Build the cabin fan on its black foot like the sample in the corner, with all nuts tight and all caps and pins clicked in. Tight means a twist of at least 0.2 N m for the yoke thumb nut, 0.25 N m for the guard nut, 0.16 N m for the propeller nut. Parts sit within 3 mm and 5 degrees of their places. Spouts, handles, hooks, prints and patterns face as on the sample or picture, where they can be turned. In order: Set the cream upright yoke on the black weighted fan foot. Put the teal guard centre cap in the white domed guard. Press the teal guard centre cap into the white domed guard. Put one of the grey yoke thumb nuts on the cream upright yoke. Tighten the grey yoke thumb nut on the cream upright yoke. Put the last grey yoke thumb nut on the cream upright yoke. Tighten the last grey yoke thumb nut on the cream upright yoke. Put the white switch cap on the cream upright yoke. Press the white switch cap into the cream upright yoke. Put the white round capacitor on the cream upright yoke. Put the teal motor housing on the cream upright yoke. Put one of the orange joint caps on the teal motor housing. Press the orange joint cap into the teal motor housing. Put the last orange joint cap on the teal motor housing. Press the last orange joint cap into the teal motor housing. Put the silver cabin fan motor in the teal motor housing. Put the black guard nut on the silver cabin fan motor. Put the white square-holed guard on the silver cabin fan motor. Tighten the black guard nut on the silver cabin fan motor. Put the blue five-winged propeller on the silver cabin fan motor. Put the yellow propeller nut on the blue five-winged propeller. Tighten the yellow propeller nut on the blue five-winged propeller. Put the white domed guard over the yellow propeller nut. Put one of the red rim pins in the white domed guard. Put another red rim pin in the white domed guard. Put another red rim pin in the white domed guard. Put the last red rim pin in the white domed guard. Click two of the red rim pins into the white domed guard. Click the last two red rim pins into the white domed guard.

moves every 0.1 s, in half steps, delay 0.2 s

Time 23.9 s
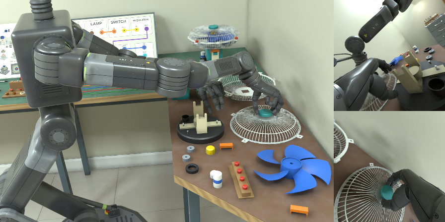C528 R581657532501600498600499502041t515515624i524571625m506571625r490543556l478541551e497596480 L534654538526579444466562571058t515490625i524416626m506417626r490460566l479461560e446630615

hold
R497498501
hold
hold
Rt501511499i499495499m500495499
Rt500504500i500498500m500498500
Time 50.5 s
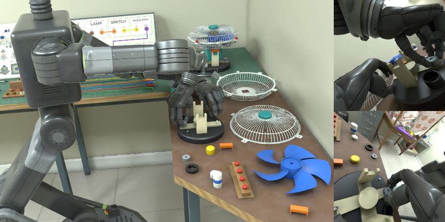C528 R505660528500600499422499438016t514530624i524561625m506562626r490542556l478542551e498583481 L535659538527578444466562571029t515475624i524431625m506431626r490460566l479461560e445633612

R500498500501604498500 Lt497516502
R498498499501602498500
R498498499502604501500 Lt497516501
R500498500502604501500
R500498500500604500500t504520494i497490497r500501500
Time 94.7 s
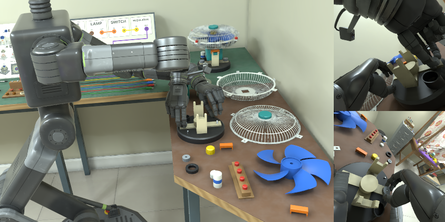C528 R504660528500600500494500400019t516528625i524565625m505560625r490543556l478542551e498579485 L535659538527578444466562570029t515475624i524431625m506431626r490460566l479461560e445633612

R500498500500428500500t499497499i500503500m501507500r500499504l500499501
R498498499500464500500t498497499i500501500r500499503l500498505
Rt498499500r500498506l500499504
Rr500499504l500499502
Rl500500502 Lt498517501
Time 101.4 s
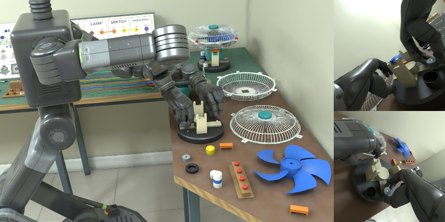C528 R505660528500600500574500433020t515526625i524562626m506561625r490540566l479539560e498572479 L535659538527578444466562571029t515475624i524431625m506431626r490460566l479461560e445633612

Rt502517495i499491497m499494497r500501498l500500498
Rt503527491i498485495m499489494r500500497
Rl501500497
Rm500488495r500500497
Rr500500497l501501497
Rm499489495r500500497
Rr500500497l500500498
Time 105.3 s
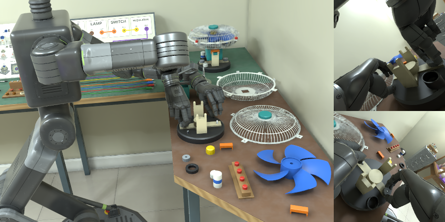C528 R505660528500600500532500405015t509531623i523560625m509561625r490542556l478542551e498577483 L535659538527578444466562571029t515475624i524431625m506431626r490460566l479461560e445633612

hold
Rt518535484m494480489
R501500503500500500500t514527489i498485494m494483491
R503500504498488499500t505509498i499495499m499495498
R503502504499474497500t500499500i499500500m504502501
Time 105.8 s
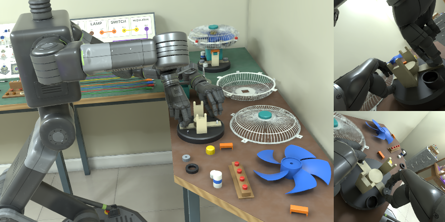C528 R504660528499600501535501406015t511530623i524560625m507559624r490542556l478542551e498577483 L535659538527578444466562571029t515475624i524431625m506431626r490460566l479461560e445633612

R503502504501458498500t500499500i499501500m504503501
R503500504501448498500t500499499i500501499m503503500
R503500504500442500500t500498500i500502500m502502500
R501500503500444500500t501495500i500505500m501506500r500499501l500499501 Lt500516502
R499498502500464500500t502496501m498506500r500497503l500500503
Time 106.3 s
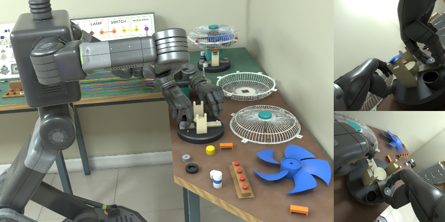C528 R505661528500600500567500426022t511527623i524563625m511564625r490542556l478542551e498574481 L535659538527578444466562571029t515475624i524431625m506431626r490460566l479461560e445633612

Rt503499501m496503500r500498506l500499504
Rm497500500l501497504
Rm498499500r500500503l501498504
Rt501501500m499499500r500500502l501499504 Lt499517501
R499498497t501506500i500494500m499494500r500500504 L497514501
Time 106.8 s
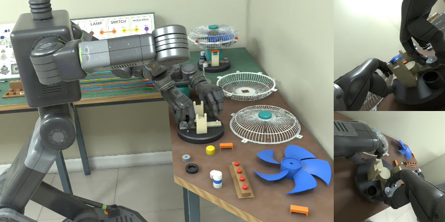C528 R505661528500600500578500437029t514524624i524568626m508569625r490540562l478539556e498572479 L535659538527578444466562571028t515474624i524431625m506431626r490460566l479461560e445633612

R497500496l500500502 Lt499518501
R497500496t500505500i500494500m499494500
Rt500499500i500494500m500494500
Rt500507498i499496498m500497498
Rt502520494i498491497m499493496r500501498l501501498
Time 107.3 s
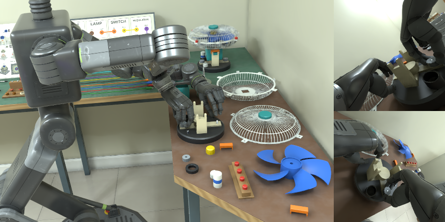C528 R505661528500600500578500437019t515527625i524562626m507562626r490540566l478539560e498572479 L535659538527578444466562571029t515475624i524431625m506431626r490460566l479461560e445633612

Rt503531487i497486494m499488493r500500497
R498498499t503532487i498484494m499487494r500500497l501500497
Ri498483494m499486494r500500497l500500497
Ri497483493r500500497
Rr500500497l500500498 Lt498518502
Rt503531487r500500497l500501498
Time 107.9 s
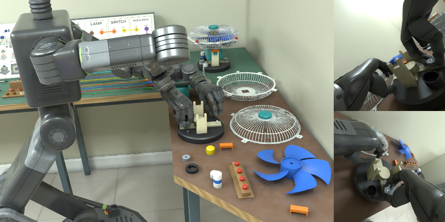C528 R505661528500600500578500437015t515531624i525561625m505561625r490540562l479540556e498572479 L535659538527578444466562571029t515475624i524431625m506431626r490460566l479461560e445633612

R499498497500504500500 Lt498518501
R499498497500510500500r500501498l500501498
R498498499500514500500
R498498499500516500500 L497514501
R499498497500518500500i497484494r499501498l500501498
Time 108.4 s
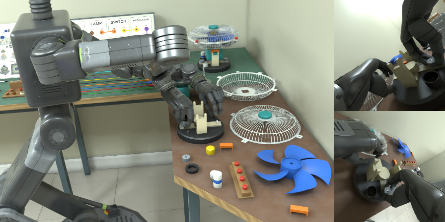C528 R505661528500600500574500433015t514531624i524561625m505561625r491541558l479541553e498573480 L535659538527578444466562570029t516475624i524431625m506431626r490460566l479461560e445633612

R497498496500518500500
R497498496500518500500
R497498496500518500500r500502499
R497498496500516500500 Lt497518501
R497498496500512500500
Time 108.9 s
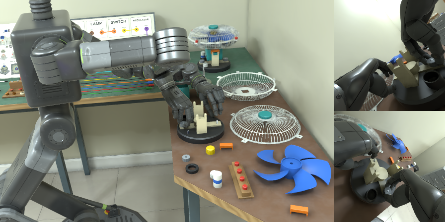C528 R505661528501600500563500422015t512531624i524560625m505561625r490542556l478542551e498575481 L535659538527578444466562570029t516475624i524431625m506431626r490460566l479461560e445633612

R497498496499508502500t509531487
R497498496499506502500
R497498496500506500500
R496498498500508500500
R497498496500508500500
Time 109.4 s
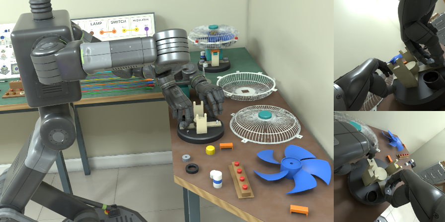C528 R505661528500600500558500418015t511531624i524560625m505562625r490543555l478542551e498575482 L535659538527578444466562570029t515475624i524431625m506431626r490460566l479461560e445633612

R497498496500508500500
R497498496500508500500t511531487i497484494m501485493
hold
R497498496500506500500
R498498499500508500500
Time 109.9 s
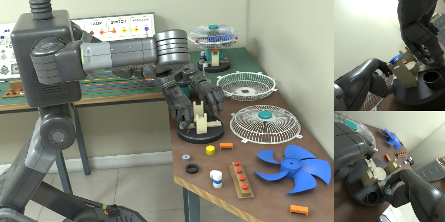C528 R505661528501600500553500415015t511531624i525560625m507562625r490543555l478542551e498576482 L535659538527578444466562570029t515475624i524431625m506431626r490460566l479461560e445633612

R498498499500508500500
R498498499500508500500t512532486i495484493
R498498499500508500500
Lt497517501
R498498499500506500500
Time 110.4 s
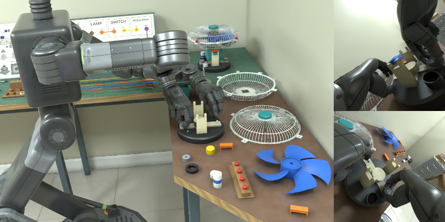C528 R505661528501600500548500412015t511531624i524560625m507562625r490543555l478542551e498577483 L535659538527578444466562570029t515475624i524431625m506431626r490460566l479461560e445633612

R498498499500508500500t513532486i497482493
R498498499500508500500
R500498500500506500500
R500498500500506500500t514532486i495481492
R500498500502506501500
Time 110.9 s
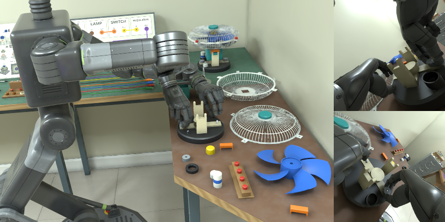C528 R504661528501600500544499410015t512531624i525561625m508561625r490543555l478542551e498577483 L535659538527578444466562571029t515475624i524431625m506431626r490460566l479461560e445633612

R500498500502506501500
R500498500500508500500
R500498500500508500500
R500498500500508500500t516532486i497482493
R500498500500506500500
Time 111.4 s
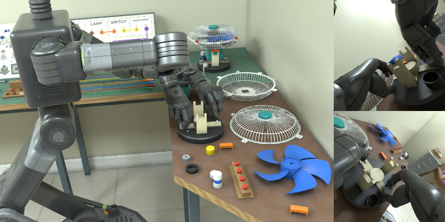C528 R504661528501600500540500408015t512531624i523561625m508561625r490543555l478542551e498578483 L535659538527578444466562571029t515475624i524431625m506431626r490460566l479461560e445633612

R500498500500500500500
Lt498517501
hold
Rt517533485i497481492m498486493
hold
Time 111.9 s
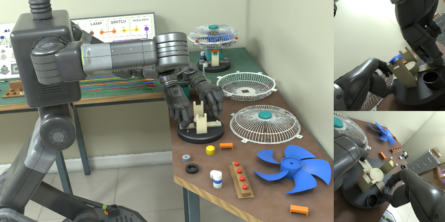C528 R504661528501600500539500408015t513531624i524561626m507560625r490543555l478542551e498578483 L535659538527578444466562571029t515475624i524431625m506431626r490460566l479461560e445633612

Rt515530487i497483493m498487494
R500498500500492500500t507514496i498492497m499495497
R500498500500480500500t499500500i499500500m501501500
R500498500501480503500t500499500i500501500m501502500
Rt500498500i500501500m501502500
R500500500500498500500t501498500i500502500m501502500
Rt500496500i499503500m501504501
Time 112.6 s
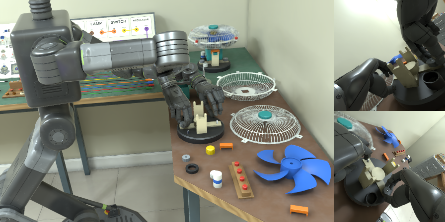C528 R504661528499600500550500413020t512528624i524564626m507563625r490543555l478542551e498576482 L535659538527578444466562571029t515475624i524431625m506431626r490460566l479461560e445633612

Rt502495500i499506500m500508501r500498504l500498504
R500498500m499507500r500499503l500499503
Rt502498500m499503499r500498506l501498505 Lt498517501
R500494500t501498500i501502499m499502499 L496510503
R500484500t501495500i501505499m499505500r500500502l500500502 L496500503
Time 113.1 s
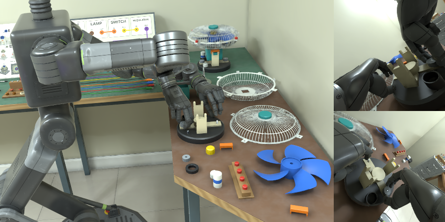C528 R504661528500600500550500413032t514523624i523570626m507570625r490542559l478540554e498577482 L535659538527578444466562571029t515475624i524431625m506431626r490460566l479461560e445633612

R495474496500492500500i500505500r500500502l500500502 L496482505502498501500t499516501
R482468487500470500500r500500502l501499502 L489454515502492501500
R466468473500448500500l501499503 L477428525502488501500t500509500
R456474457500434500500r500500502 L461412535502482501500t501492500
R454486443500426500500r500500502 L447412537504480502500t501487500e469450598
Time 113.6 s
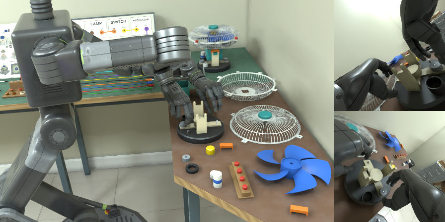C528 R502655525500600500566500425042t515519624i523575626m506575625r490541564l479539558e498571477 L533651541529579446462561570044t514490625i524431625m506431626r490460566l479461560e443630620

R461496433500422500500 L434416531504480502500t501487499
R471502431500424500500r500499501e477494381 L429426515501482503500e481466549
R481508429500424500500e458528341 L426444494501482503500e468488540
R492512428500426500500e433542315 L431468474501482503500
R507514428500426500500e403528317 L441502452501484503500
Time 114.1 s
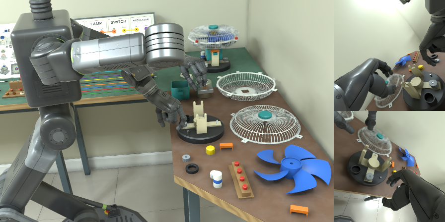C528 R493654509500600500599500483042t515518624i523575626m506575625r490540566l479539560e492568449 L517632548537581454450558564030t515476624i524431625m506431626r490460566l479461560e435621640

R521514432500426500500e375528330 L455534441501482503500
R532518438500424500500e366534359 L468564447501480503500
R538522443500426500500 L479580459502480501500
R540522453501432498500e419512442 L488586474504482502500
R542520462503438499500e457504469 L493582486504484502500
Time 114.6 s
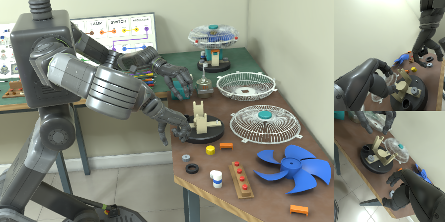C528 R497659491499600499587502549042t515518624i523575626m506575625r490540566l479539560e462575411 L506642535542583462438556555030t515476624i524431625m506431626r490460566l479461560e427639628

R533518476503452499500e485498489 L498564495502488501500
R523512489501468498500e502496501 L500542500
R511508496499482497500e504500502 L501522503
hold
hold
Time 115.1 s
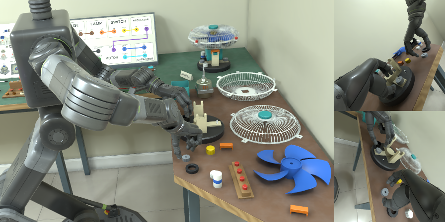C528 R504663485500600500563500578042t515518624i523575626m506575625r490540566l479539560e457575408 L506657533544583467434555550030t515476624i524431625m506431626r490460566l479461560e418647620

hold
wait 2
L501500503
R498498504
hold
hold
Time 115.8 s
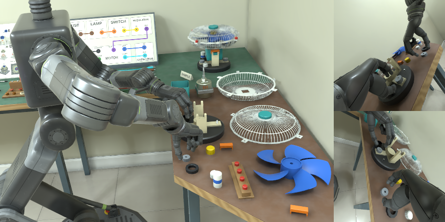C528 R504664485500600500563500578042t515518624i523575626m506575625r490540566l479539560e457575407 L506657533544583467434555550030t515476624i524431625m506431626r490460566l479461560e419648620

hold
R499506502t500504500i500495500m500496500
R499514502t500505500
R499520502499500502500i500495500m500495500e506510505
R499518502t500504500i500495500m500495500e505510503
R499510502t500503500i500495500m500496500e502508501
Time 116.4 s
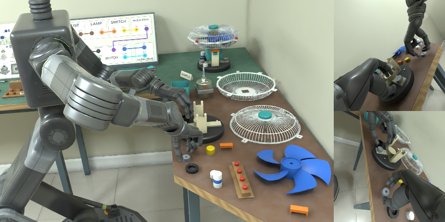C528 R504666485500600500563500578033t515523624i523570626m506571625r490540566l479539560e458576408 L506657533544583467434555550030t515476624i524431625m506431626r490460566l479461560e419648620

R499502502t500504500i500494500m500495500
Rt500504500i500494500m500495500
Rt500504500i500494500m500495500
Rt500504500i500494500m500495500
Rt500501500i500499500m501500500
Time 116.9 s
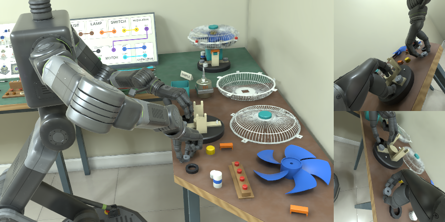C528 R504668485499600500563501578020t515527624i523562626m506564625r490540566l479539560e459578408 L506657533544583467434555550030t515476624i524431625m506431626r490460566l479461560e419648620

Rt501507498i500497498m500498498r500500499l500501499
Rt502514496i499494497m500495497r500500497l500500498
Rt502518495i499491497m499492497l501500497
R499492502t502516495r500500497l501500497
R501480503i498491497r500500497
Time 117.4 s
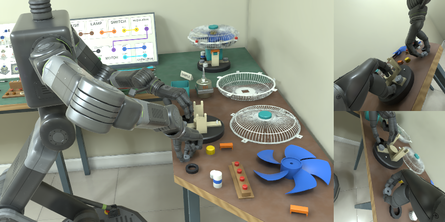C528 R504668485499600500563501578017t515529624i524561625m506563625r490540564l479539558e459578408 L506657533544583467434555550030t515476624i524431625m506431626r490460566l479461560e419648620

R515466505500504500500r500500497l500500498e490496493
R540456510500512500500r500500497l500500498e501502503
R563452521500518500500e526498519
R582454537500520500500r500501497l500501498
R588458553500514500500
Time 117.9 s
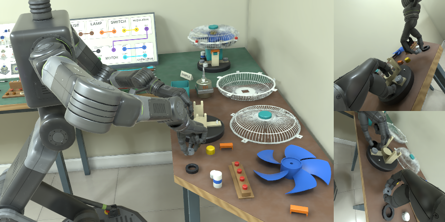C528 R512660487499600500568500573017t515530624i524560625m506562625r491540559l479539554e460577409 L506657533544583467434555551030t515476624i524431625m506431626r490460566l479461560e419648620

R584462566
R571468580500498500500r499501499l500501499
R556474591
R541482599501496498500
R527490606501496498500r500501499l500501499e557490585
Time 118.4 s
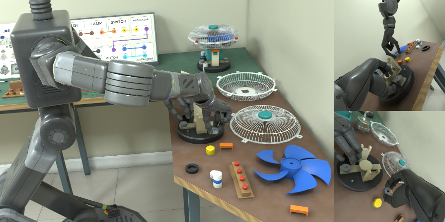C528 R532651504498600500572501570017t515530624i524560625m506562625r490541557l478541552e479572425 L506657533544583467434555550030t515476624i524431625m506431626r490460566l479461560e419648620

R511502603500490500500e549492583
R497514590498482499500
R492522563499476497500
R494524532501474498500
R496518509503482499500
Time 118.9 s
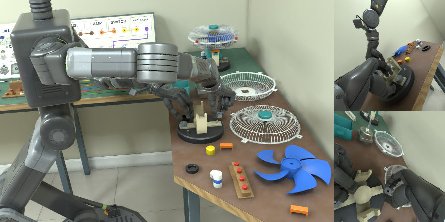C528 R536653528499600499563502578017t515530624i524560625m506562625r490542556l478542551e491572445 L506658534544583467434555550030t515476624i524431625m506431626r490460566l479461560e419647620

R497508501
R498500499500498500500
hold
hold
hold
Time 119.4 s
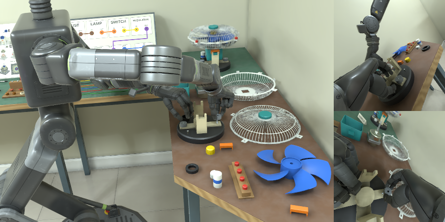C528 R536656529499600500556501583017t515530624i524560625m506562625r490542556l478542551e492574446 L506657533544583467434555550030t515476624i524431625m506431626r490460566l479461560e419647620

hold
hold
R496496498
Rt501516495r500501499
R496498500
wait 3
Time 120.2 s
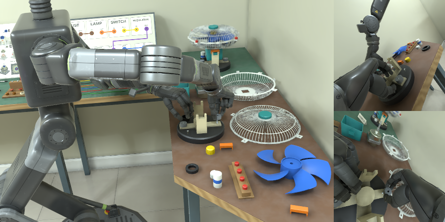C528 R536656529499600500556501583017t515530624i524560625m506562625r490543556l478542551e491574446 L506657533544583467434555550030t515476624i524431625m506431626r490460566l479461560e419647620

L497506501
L497514501
L496518498
L496520498498500499500
L496522500498500499500
L498522499
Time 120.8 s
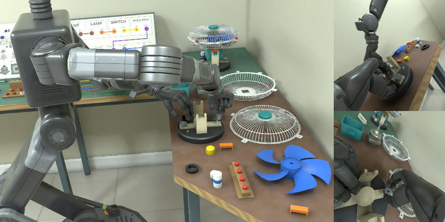C528 R536656529499600500556501583017t515530624i524560625m506562625r490543556l478542551e491574446 L506660533544583467434556550028t514474624i524431625m506431626r490460566l479461560e417648620

Lt501506502
L502516496t502508503
Lt502509503
Lt502511503
Lt503512503
R503500499 Lt503513503
R504504497 Lt503514503
R504508497 Lt504515502
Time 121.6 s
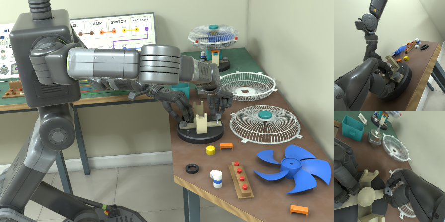C528 R535656529499600500556501583017t515530624i524560625m506562625r490543556l478542551e491574446 L505660534545583466434556550024t514470624i524431625m506431626r490460566l479461560e416648620

R503510499 L502516496t504516502
R502510501 L502516496t504517502
R500510500 Lt504517502
R501512498 L501516498t505517502
R501512498501500498500 L499516497t505518502
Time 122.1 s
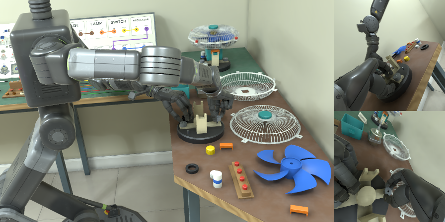C528 R536658529499600500556501583017t515530624i524560625m506562625r490543556l478542551e492575446 L505660533545583466434556550026t514472624i524431625m506431626r490460566l479461560e417648620

L499516497
Lt504518502
L499514497t504519502
hold
Lt505519501
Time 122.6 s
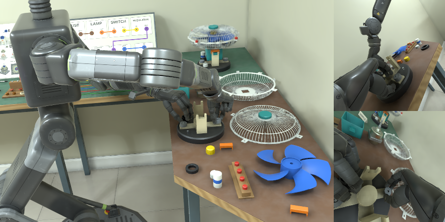C528 R536660529500600500556500583017t515529624i524560625m506562625r490543556l478542551e492576446 L506660533545582466434557550027t515473624i524431625m506431626r490460566l479461560e417648620

R501500498500510500500t502518495i498489497m500492497
R501500498499530502500e499508497 L496516498
R498500499498548499500t503519494i498489496 Lt505519501
R498502499498556499500
R498502499500568500500
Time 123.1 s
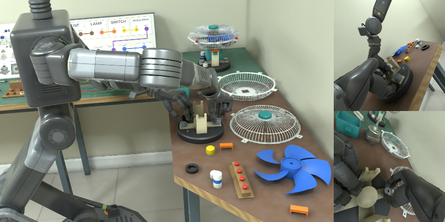C528 R536660529499600500567501575016t515530624i524560626m506562625r490543556l478542551e492577446 L506660533545582466434557550029t515475624i524431625m506431626r490460566l479461560e417648619

R498500499500586500500
R498500499500600500500 Lt504519502
R498500499498604499500
R498500499498602499500
R498500499498602499500
